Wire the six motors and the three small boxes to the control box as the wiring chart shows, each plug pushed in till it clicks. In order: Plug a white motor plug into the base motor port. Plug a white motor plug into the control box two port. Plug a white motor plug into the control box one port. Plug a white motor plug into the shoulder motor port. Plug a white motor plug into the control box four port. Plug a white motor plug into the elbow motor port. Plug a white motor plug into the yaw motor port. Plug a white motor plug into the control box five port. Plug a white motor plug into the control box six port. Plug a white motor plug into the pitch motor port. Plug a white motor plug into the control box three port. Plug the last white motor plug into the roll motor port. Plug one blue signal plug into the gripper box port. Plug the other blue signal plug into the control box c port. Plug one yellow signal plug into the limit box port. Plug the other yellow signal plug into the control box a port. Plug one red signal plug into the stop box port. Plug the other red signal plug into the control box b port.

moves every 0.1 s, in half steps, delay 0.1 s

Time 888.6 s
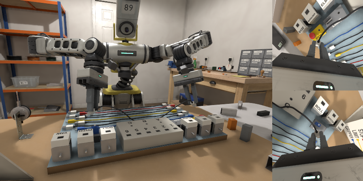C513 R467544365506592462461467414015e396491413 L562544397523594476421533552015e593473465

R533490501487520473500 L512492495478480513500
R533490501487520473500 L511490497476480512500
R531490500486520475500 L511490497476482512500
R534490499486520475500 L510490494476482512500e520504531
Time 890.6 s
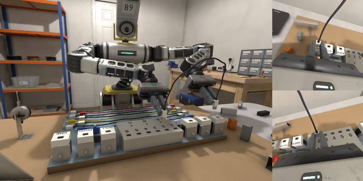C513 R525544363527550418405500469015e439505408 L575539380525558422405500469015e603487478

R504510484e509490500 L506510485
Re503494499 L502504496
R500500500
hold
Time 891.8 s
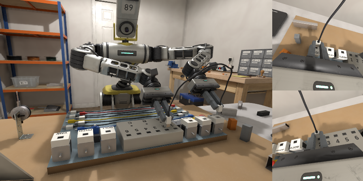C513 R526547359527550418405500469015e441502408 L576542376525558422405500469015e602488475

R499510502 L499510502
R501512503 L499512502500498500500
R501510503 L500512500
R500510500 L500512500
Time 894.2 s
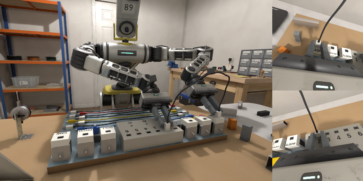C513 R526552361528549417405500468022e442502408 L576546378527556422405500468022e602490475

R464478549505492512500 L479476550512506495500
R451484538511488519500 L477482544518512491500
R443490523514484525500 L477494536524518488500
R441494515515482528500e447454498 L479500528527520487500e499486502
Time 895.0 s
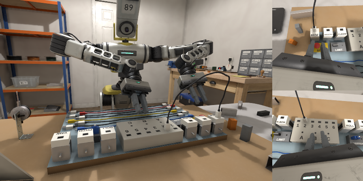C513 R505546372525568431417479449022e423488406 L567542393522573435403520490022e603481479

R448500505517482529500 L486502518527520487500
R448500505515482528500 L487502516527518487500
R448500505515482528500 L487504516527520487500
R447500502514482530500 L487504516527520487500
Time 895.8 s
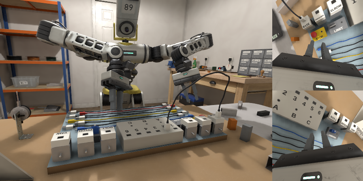C513 R482546374507588453448463423025e410477410 L561543400524590464412536530025e597473470

R447498502514482530500 L488502514527518487500
R447498502515482528500 L487502516527518487500
R447498502515482528500 L489502517527520487500
R447498502514482530500 L490502515527520487500
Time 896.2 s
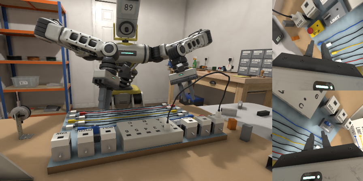C513 R469546374491593465470463412025e407474411 L559543404529594481422535553025e590469463

R447500502514482530500 L490504515528518485500
R448500500515482528500 L490504515528518485500
R446500499515482528500 L490504515527520487500
R448500500514482530500 L490504515527520487500
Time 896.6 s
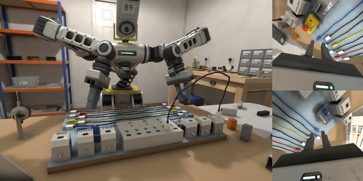C513 R459545375477593471488468406025e406473412 L557544407536593494433530568025e585469458

R447502502514480530500e504490502 L491506513527520487500
R450504501515480528500 L491508513527518487500
R453506500515482528500 L491510513527518487500
R460514500514482530500 L495518511528520485500
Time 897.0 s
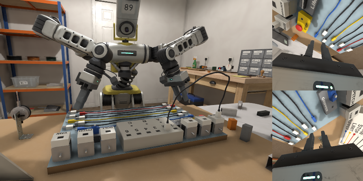C513 R447546375461589477509478403025e406472412 L555545410546589507447520583025e579469452

R469522500514482530500 L498526508525520486500
R482530500513484527500 L499532506524518488500
R493534501511486522500 L503532504522516489500
R497528501508488515500 L502528501515512492500
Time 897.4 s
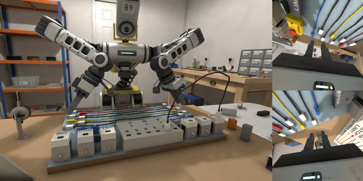C513 R440550375445581479525492403025e410474410 L554550412556581517462507592025e571473445

R497518501505492512500 L502518501510508494500
R500508500504496506500 L502508501506504496500
hold
hold
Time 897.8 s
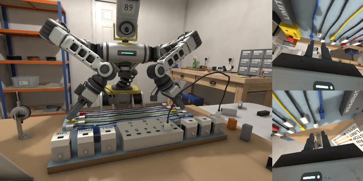C513 R440555375439577480531500405025e415477409 L554554413561576520468500595025e568477443

R500500500 L498500499
R500502500 L498502499
R500512500 L498512499
R500522500 L498522499
R500528500 L498528499499502502500
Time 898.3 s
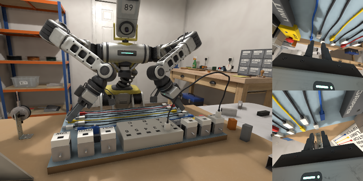C513 R440556375439577480531500405025e415477409 L554556412561577521468500595025e568477442

R502530501 L500530500
R502528501 L500528500
R500524500 L500522500
R498514499 L500514500
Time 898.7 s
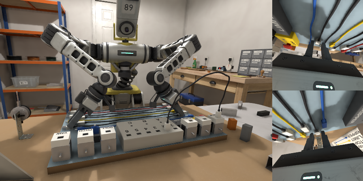C513 R440563375439577480531500405025e417481408 L554562412561577520469500595025e567481441

hold
hold
R500500500500500500475 L500498500500500500475
hold
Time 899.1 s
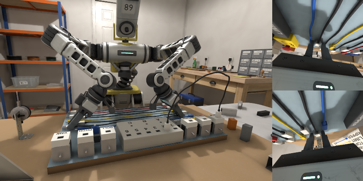C513 R440564375439577480531500405019e417482408 L554564412561577520469500595025e567482441

hold
hold
R502498501
R502488501497502496500 L498492499497498501500
R504474502496506491500 L498480499492494503500e507476508
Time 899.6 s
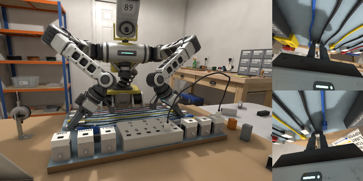C513 R440563375439577480531499405015e417482408 L554563412560577520469500595015e567482441

R505458503492512485500 L496466500487490507500
R508450502490516479500 L496458500485488508500
R518454500490520477500 L497456496482484509500
R525464499488520476500 L501462494480482512500
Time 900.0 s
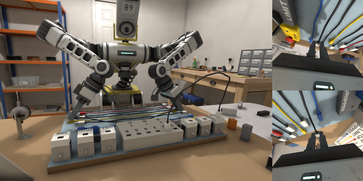C513 R441554375448583480521490403015e411477410 L553556412555582516461508592015e570476444

R531474496486520475500 L505470491478482513500
R534478495487522473500 L507478490476482512500
R536484496487522473500 L509482491477482510500
R537486494487520473500 L510486489478482511500
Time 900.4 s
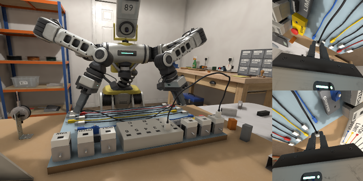C513 R449548374462590479502478402015e407475411 L554549410546589508447520583015e577471450

R535486493485520472500 L511488488478482513500
R535488493485522472500 L511488488478482513500
R535490493487522473500 L510488489477482510500
R537490494487520473500 L513490489477480510500
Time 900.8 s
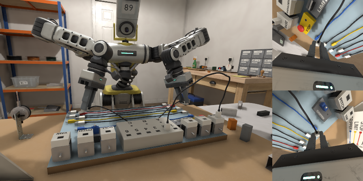C513 R457546373477594474480469407015e404474412 L556546408537593498434527570015e583470455

R535490493487520473500 L513490489478480513500
R536490491487520473500 L513490489478482513500
R536490491487520473500 L511492488476482512500
R536490491485520472500 L511492488476482512500
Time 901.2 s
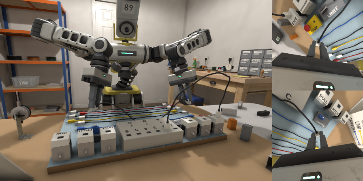C513 R465543371494594466457467416015e402475413 L559544405529595484421532552015e591470463

R535490493485522472500 L511492488478482511500
R538490492487522473500 L513490489478482511500
R539488491487520473500 L514490487476482512500
R539490493486520475500 L514492487476482512500
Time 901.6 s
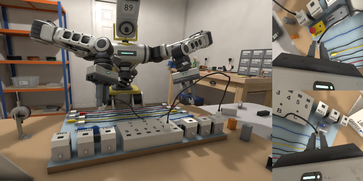C513 R473541370505590458440469427015e402477413 L562542402524593473413533537015e595471468

R542490492486520475500 L513492489477482510500
R547490492487520473500 L513492489477482510500e515502523
R548490493485522472500 L512490486478482513500
R553492493485522472500 L512490486478482513500
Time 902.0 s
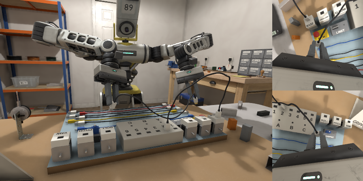C513 R484539368516582445422477442015e405479411 L565540399520589458406529516015e600473475

R562492493487520473500 L514490487476482512500
R570494495487520473500 L514490485476482512500
R584498498486520475500 L513490484478482511500
R597504500489518478500e589518485 L513492484478482511500
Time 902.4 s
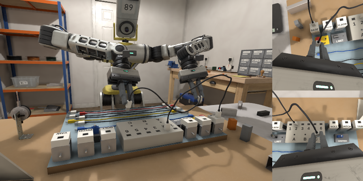C513 R499538367522572435410489457015e416483407 L568538396519582446402522498015e602476479

R602510503491514482500e599518490 L513492484476482512500
R600514506493510487500e596520497 L511492483476482512500
R592518505494508490500 L506492479476482512500
R584518498496506491500 L504496475478482511500
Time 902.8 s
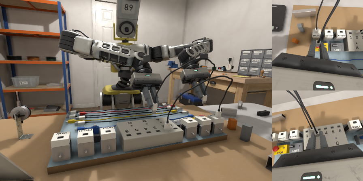C513 R519540368523567429406496465015e433486406 L570536393520574436402512483015e604479482

R569520488496504494500 L497502471481484511500
R550524481498502495500 L490506468482486509500
R530524473 L489506474486490506500
R515520472 L491506482491494504500
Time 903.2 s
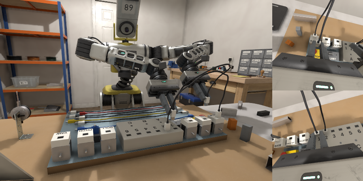C513 R533545365524564427405500468015e448492409 L569537386523566428404502471015e603482478

R504512484 L496502491
R500504496
hold
L500500500500498500500
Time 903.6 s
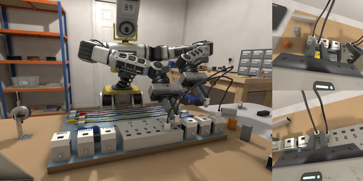C513 R534547362525564427405500468015e450495409 L568537385523564427405500469015e602483476

Le497494496
hold
hold
hold
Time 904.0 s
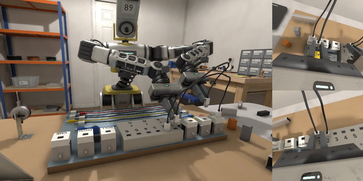C513 R534547362525564427405500468015e450495409 L568538384524564427405499468015e602482476

hold
R499504497500502500500
R499510497
R501512498
R501512498
R500512500
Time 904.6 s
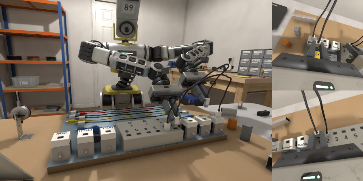C513 R534548362524564427405500469015e451495410 L568538384524564427405499468015e602482476

R500512500
R500512500
R501514498502502501500
R501516498
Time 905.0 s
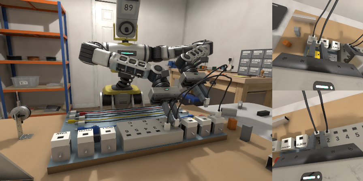C513 R534550362524564427405500469015e451497410 L568537385524564427405499468015e602482476

R498516499502500501500
R498518499
R499522497504500502500
R499526497
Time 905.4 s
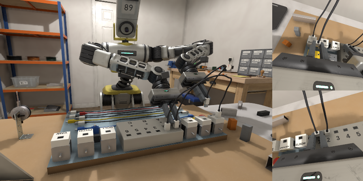C513 R534552362524564427405500469015e452498410 L568537385524564427405500468015e602482476

R499530497
R499528497
hold
hold
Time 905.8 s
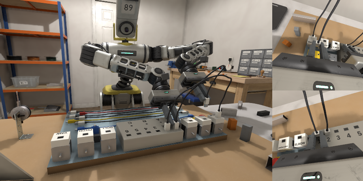C513 R534553362524564427405500469015e452499410 L568537385524564427405500468015e602482476

R499510497502500501500
R498498499500502500510
R500496500500502500507
hold
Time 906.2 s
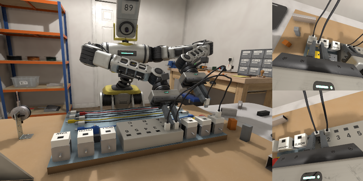C513 R534553362523564426405500470025e452498410 L568538384524564427405499468015e602483476

R500498500
R499498502
R496492512
R493484523
